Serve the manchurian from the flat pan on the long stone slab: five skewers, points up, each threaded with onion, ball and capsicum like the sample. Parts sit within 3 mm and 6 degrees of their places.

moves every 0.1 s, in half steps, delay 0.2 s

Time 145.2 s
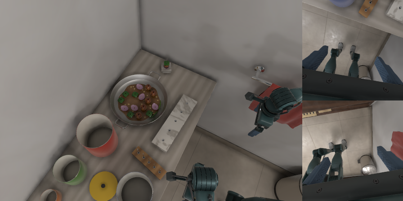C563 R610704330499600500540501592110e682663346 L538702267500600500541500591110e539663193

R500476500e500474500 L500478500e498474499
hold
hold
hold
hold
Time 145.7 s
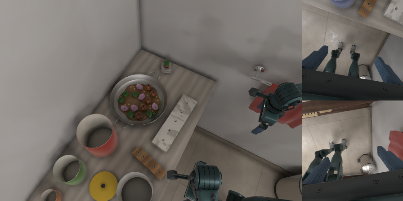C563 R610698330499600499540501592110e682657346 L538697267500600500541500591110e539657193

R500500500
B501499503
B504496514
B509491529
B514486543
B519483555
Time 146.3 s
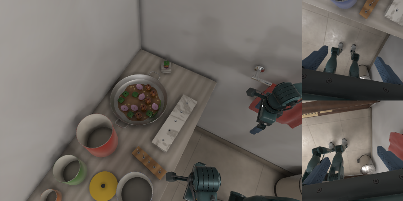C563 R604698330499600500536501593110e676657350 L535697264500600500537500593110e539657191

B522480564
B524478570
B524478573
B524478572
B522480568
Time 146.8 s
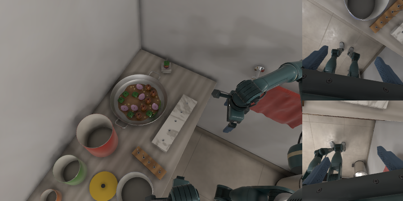C563 R567698331500600499510501599110e635657367 L518697249500600500511500599110e541657180

B520482561
B517485550
B513488538
B507493523
B502497510
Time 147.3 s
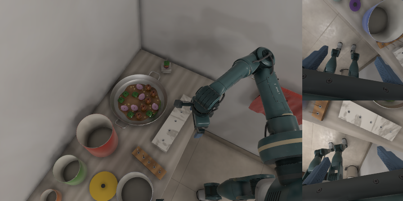C563 R542698325500600499492501600110e598657373 L508697235500600500493500600110e544657171

B500496506
B500491511
B500484520
B501477528
B501472535
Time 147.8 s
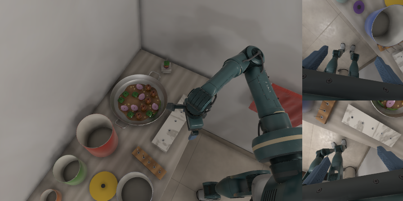C563 R537698325500600499487501599110e590657376 L508697234500600500488500599110e547657171

B501469540
B501467543
B502465544
B502465545
B501466543
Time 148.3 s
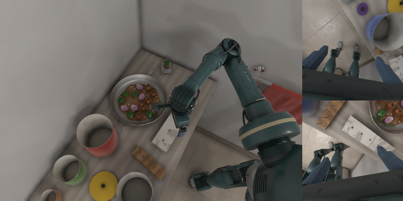C563 R523698327500600499472501596110e568657386 L508697233500600500473500596110e556657176

B501469540
B501473535
B501478529
B500483522
B500490514
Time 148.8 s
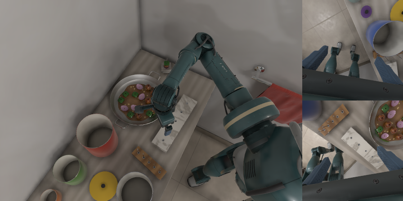C563 R509698327500600499459501591110e546657391 L507697232500600500460500592110e563657182

hold
hold
hold
hold
hold
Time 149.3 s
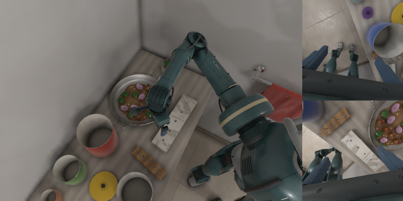C563 R507698327500600499457501590110e542657392 L508697231500600500458500591110e564657183

hold
hold
R500500496501504498460
R503502490502510496460
R504502482503520495460
R505502476504526493460
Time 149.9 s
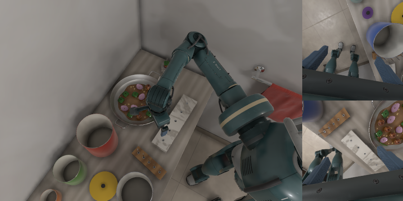C563 R507698326501600500459501591106e541655391 L508697231500600500458500591110e564657183

R505504471504532491460
R507506468504534488460
R508508466502536487460
R507510463501536489461
R507514463499536488500
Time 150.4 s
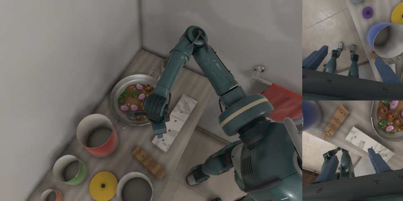C563 R509700318511599502488500599056e537641383 L508697231500600500458500591110e564657183

R507516463499538488500
R506518465497538487500
R507520463496536489500
R507524463496536489500
R507526463496536489500
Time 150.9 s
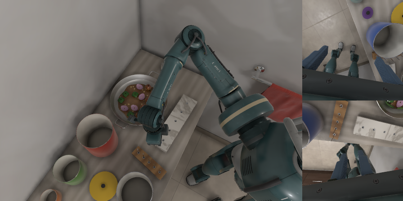C563 R510704309521598496519500598026e532636376 L508697231500600500458500591110e564657183

R507528463495536488500
R505528462494536490500
R505532462494536490500
R506534461492536489500
R506536461491536491500
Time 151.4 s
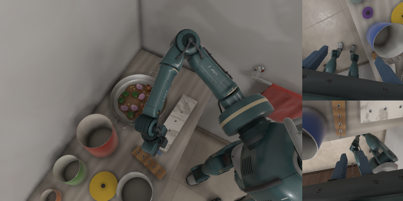C563 R512711299528595484551500586026e527635371 L508697231500600500458500591110e564657183

R503538462491534491500
R503546466493532492500
R503554470492528494500
R503562477493522496500
R502564487496514498500
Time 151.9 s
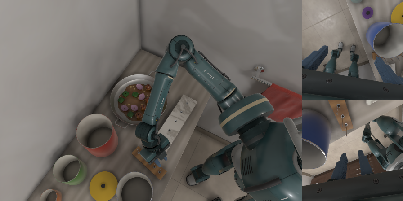C563 R513722288528591468575499566026e522639367 L508697231500600500458500591110e564657183

R501552494
R501538498
R500520500
R499506502
hold
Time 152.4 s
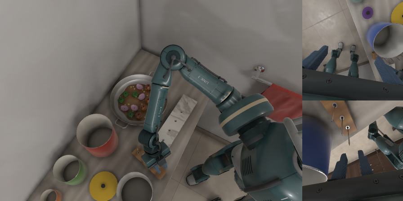C563 R513736286527589464581500559026e518643363 L508697231500600500458500591110e564657183

hold
R500506500
R500514500
R499524497498500499500
R499534497
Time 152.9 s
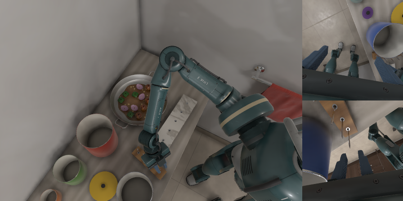C563 R513738286527589464581500559026e518644363 L508697231500600500458500591110e564657183

R499542497
R499546497
R499544497
R501538498499500502495
R499528497e490508484
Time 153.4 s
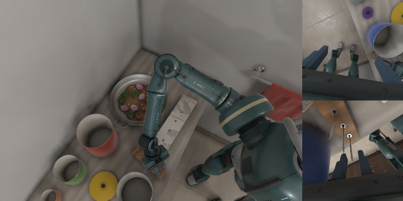C563 R513748285527589463581500559026e513649359 L508697231500600500458500591110e564657183

R498518499500500500495e493504488
R500508500
R500502500500500500496
hold
R500500500500500500496
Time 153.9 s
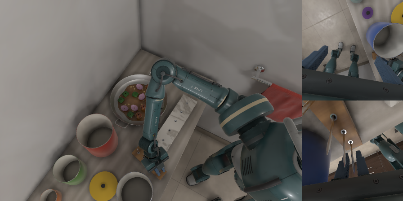C563 R513753285527589463581500559013e512651356 L508697231500600500458500591110e564657183

hold
R500500500500500500497
hold
hold
hold
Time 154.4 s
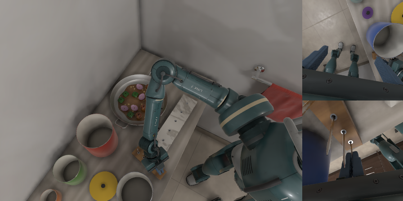C563 R513753285527589463581500559003e512651356 L508697231500600500458500591110e564657183

R500492500500500500497
R500480500
R500466500
R502454501500500500505
R503444508500496500500
R508444520500492500500
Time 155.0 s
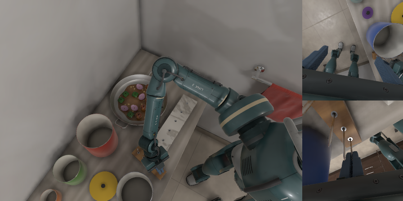C563 R513747285527589463581500559003e514647359 L508697231500600500458500591110e564657183

R516454539501484498500
R524466561501476498500
R530482579501470498500
R537496592501466498500
R539504597501464498500
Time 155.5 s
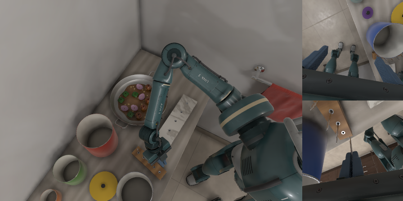C563 R517735295532589467571501570003e524645373 L508697231500600500458500591110e564657183

R538508595500466500500
R530508575500472500500e562568564
R524506556503478499500e558598553
R519504543503478499500e560642541
R517506542500482500500e565642526
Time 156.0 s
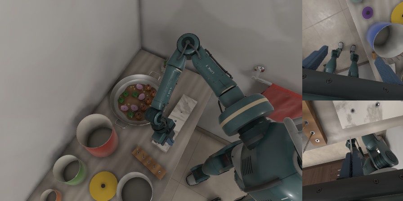C563 R526736318540589477549501587003e541664392 L508697231500600500458500591110e564657183

R522508560501478498500e571616515
R531510582503470499500e577582511
R536510595502466501500e582546514
R536510600502464501500e582526514
R535510602503462499500e578520509
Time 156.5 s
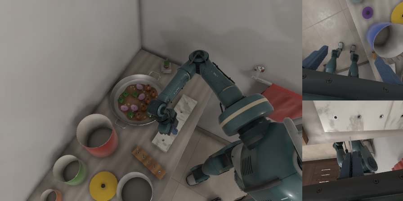C563 R532738334544589486528501596003e562692397 L508697231500600500458500591110e564657183

R534510599503462499500e574510508
R534510599502462501500e575492510
R533510601502462501500e573476511
R533508596503464499500e567472509
R529508590503468499500e561476503
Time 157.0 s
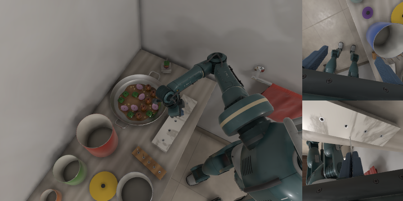C563 R542741361545589501495501600003e582693400 L508697231500600500458500591110e564657183

R521508571500474500500e549484500
R514508549500482500500e533496496
R507506526502490501500e515500496
R502502510e507502499
hold
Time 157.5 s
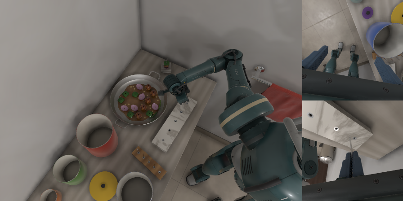C563 R548743379544589512473501596003e594690399 L508697231500600500458500591110e564657183

hold
hold
hold
R496498494
R492496485
R482496473
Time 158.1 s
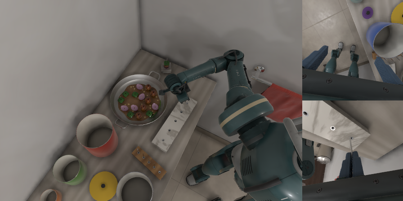C563 R548743379543589513472500596003e593690399 L508697231500600500458500591110e564657184

R474498463501500498500
R470500456
R474500458
R480498468
R487498480
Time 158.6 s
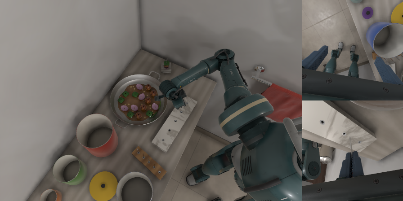C563 R541742369544589513472500596003e581690400 L508697231500600500458500591110e564657184

R494500490
hold
hold
hold
R504502502
R510506503
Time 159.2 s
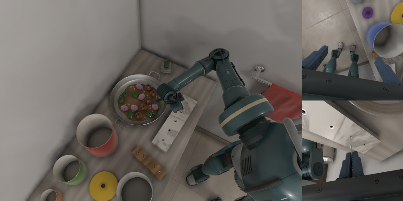C563 R540742367544589513472500596003e578690400 L508697231500600500458500591110e564657184

R518510504
R522512506
R516516503
R510520503
R505524503
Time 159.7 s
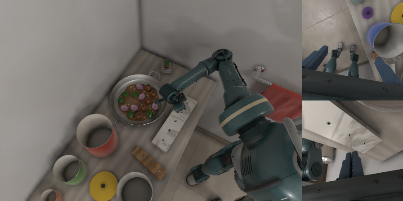C563 R544745368544589513472500596003e583691400 L508697231500600500458500591110e564657184

R504526502
R500524500
R500524500
R500520500
R498512499
